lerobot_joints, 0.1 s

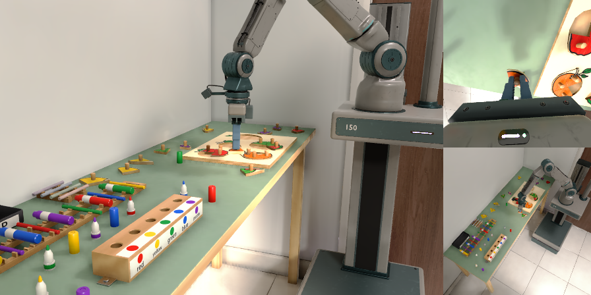R joints 61 42 19 107 -24 34 43, 405 -357 88, 1 -1 -100, -94 -35 0, 11. Torso joints 535. Base. Camera 1512 70 369, -89 -38 -24, -39 92 1
{"j1.pos": 60.9, "j2.pos": 42.5, "j3.pos": 19.4, "j4.pos": 107.3, "j5.pos": -23.8, "j6.pos": 33.6, "j7.pos": 43.1, "grip.pos": 10, "t1.pos": 535.1, "forward.pos": 0.0, "left.pos": 0.0, "turn_left.pos": 0.0}

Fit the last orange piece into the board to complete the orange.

{"j1.pos": 62.1, "j2.pos": 38.7, "j3.pos": 14.6, "j4.pos": 114.2, "j5.pos": -18.4, "j6.pos": 29.1, "j7.pos": 53.3, "grip.pos": 0, "t1.pos": 535.0, "forward.pos": 0.0, "left.pos": 0.0, "turn_left.pos": 0.0}
